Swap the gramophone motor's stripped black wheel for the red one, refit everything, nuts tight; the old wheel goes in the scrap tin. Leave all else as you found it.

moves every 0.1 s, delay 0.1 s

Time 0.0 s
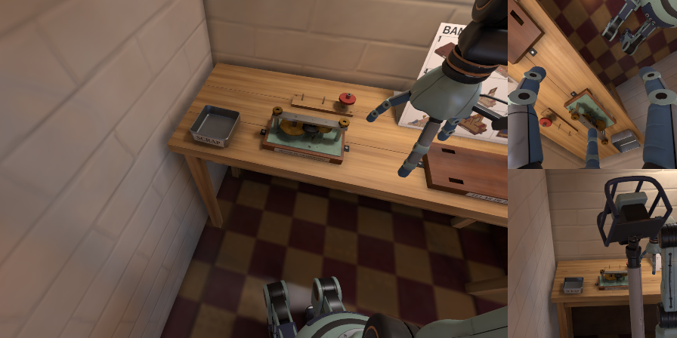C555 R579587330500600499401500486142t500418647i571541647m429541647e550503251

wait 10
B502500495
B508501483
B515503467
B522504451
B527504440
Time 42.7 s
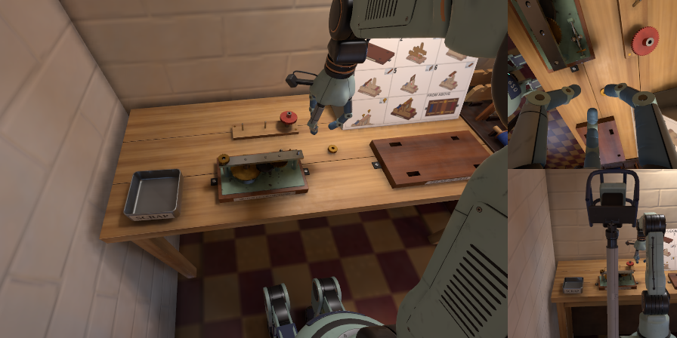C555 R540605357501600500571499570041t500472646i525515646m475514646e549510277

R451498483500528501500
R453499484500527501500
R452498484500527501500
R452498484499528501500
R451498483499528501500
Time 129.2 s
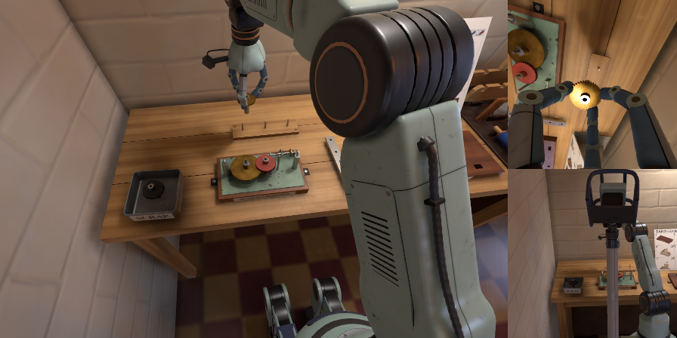C555 R499600380500600500514500599036t500461647i516510645m483511646e532528300

R531497455i492491495m509490495
R531498456
R530499458
R525501464
R518507473
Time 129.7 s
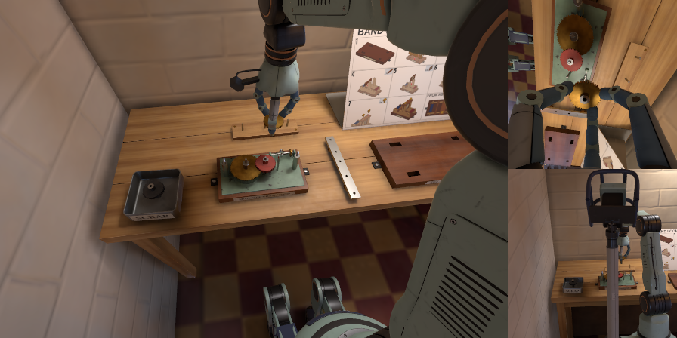C555 R517597354500600501514499599037t500461647i516510645m482510646e546509273

R512512483
R505511493
R501506498
R500503500
Ri493490496
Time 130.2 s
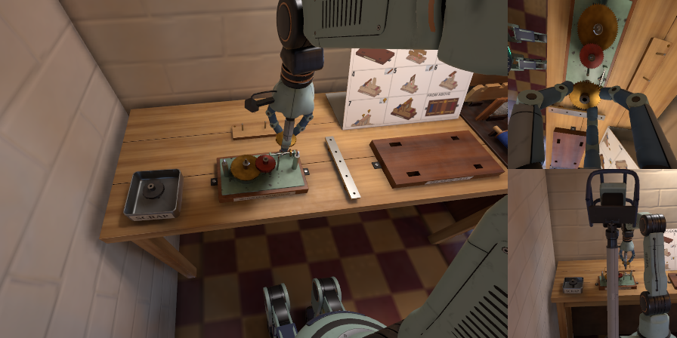C555 R522602347500600500514500599037t500461647i516510645m482510646e547508270

hold
hold
hold
R499500500
R497501499
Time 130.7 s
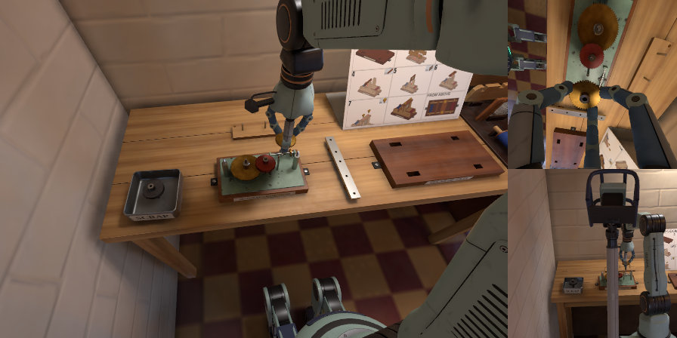C555 R522602347500600500514500599037t500461647i517509646m483510646e547508270

R495502498m508490495
R495502498
R496502498
R497503499
R499504500
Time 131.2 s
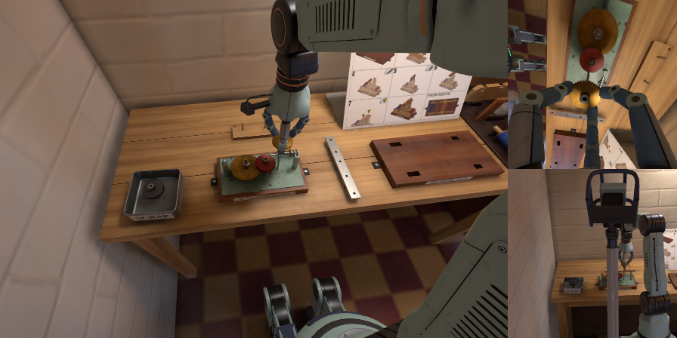C555 R519603347500600500514500599037t500460647i517509646m483510646e547508271

R500504500
R500504500
R500503500
R500503500m507490495
R500503500
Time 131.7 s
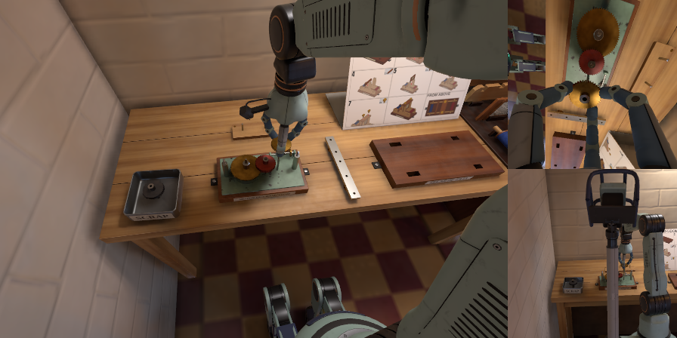C555 R519606347500600500514500599037t500460647i517509646m483510646e546508271

R500502500
R500502500
R500503500
R500503500
R501502500
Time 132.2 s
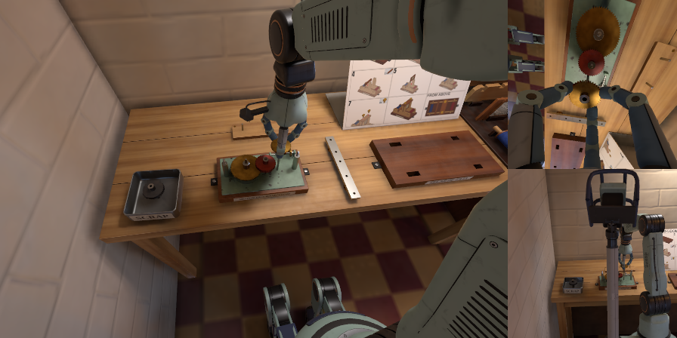C555 R519607347500600500514500599037t500460647i517509646m482510646e546509272

R501501500
hold
hold
R500506500
R500514500
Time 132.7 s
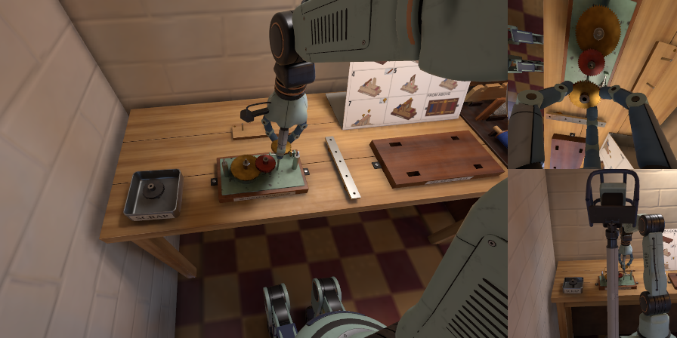C555 R519609347500600500514500599037t500460647i517509646m482510646e546509273

R500521500
R500525500
R500525500t500514496i493490495m506490496
R500520500
R500511499
